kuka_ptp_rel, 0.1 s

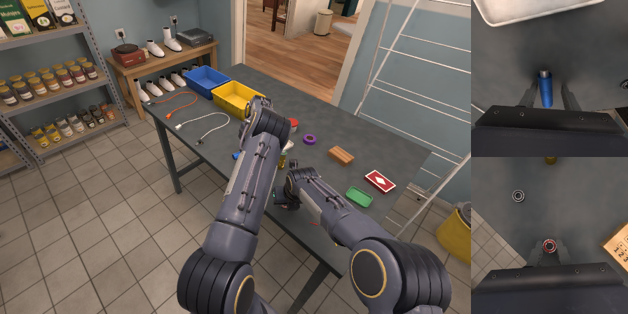R joints -54 85 6 49 -22 45 8, 411 366 817, 16 28 -95, 87 -50 0, 27. L joints 30 60 -42 44 10 74 119, 430 644 819, -25 5 -97, -19 -98 0, 48. Torso joints 497. Camera 17 72 1513, 38 59 -71, 84 -54 0

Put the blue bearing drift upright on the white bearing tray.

R: GRIP(13.8)
L: GRIP(13.8)
